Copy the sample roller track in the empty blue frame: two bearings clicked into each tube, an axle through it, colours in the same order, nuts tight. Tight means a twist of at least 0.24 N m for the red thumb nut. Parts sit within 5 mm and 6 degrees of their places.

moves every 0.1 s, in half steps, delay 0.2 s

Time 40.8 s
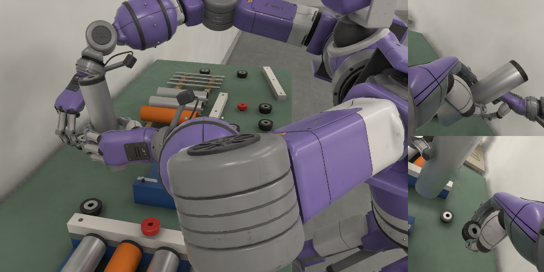C531 R436602416499600499450498413040t515519624i524574625m507575625r490542556e512539466 L457583392447515583583491555042t515482624i521426625m504426626r488425621e511547300

B499489500
B499487500
B498485500
B498482500
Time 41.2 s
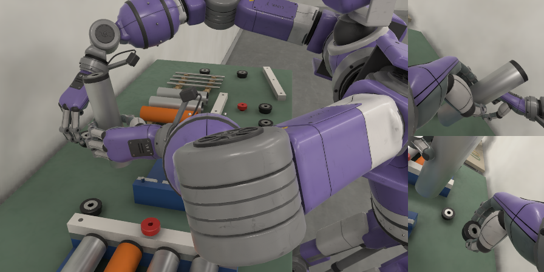C531 R437602420499600499450498413040t515519624i524574625m507575625r490542556e513539471 L458583397447515583583491555042t515482624i521426625m504426626r488425621e512547305

B497479500
Rt502520496r500501499 B497477500
B497475500
B497473500
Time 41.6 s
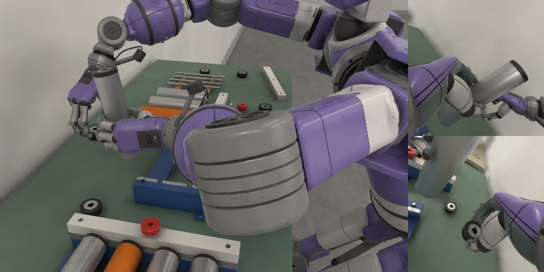C531 R440602428499600499450498413040t515519624i524574625m507575625r490542556e516539479 L461583405447515583583491555042t515482624i521426625m504426626r488425621e515547313

B496471500
B496470500
B496468500
B496467500
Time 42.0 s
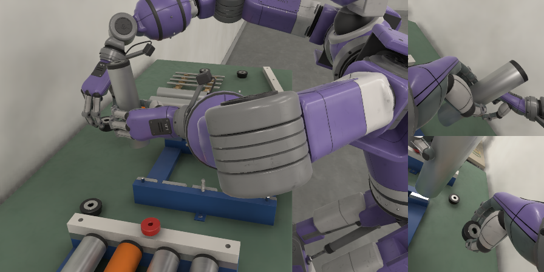C531 R444602439499600499450498413040t515519624i524574625m507575625r490543555e519539488 L465583415447515583583491555042t515482624i521426625m504426626r488425621e518547322

B496465500
B496464500
B496462500
B495461500
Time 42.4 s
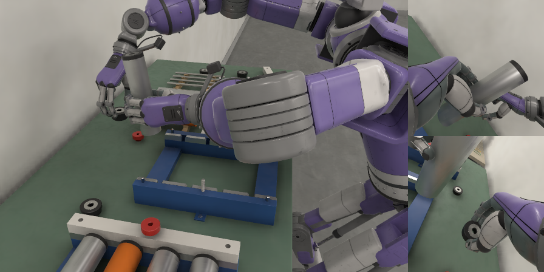C531 R448602453499600499450498413040t515519624i524574625m507574625r490543555e524539502 L470583430447515583583491555042t515482624i521426625m504426626r488425621e523547336

B495461500
B495461500
B495461500
B495460500
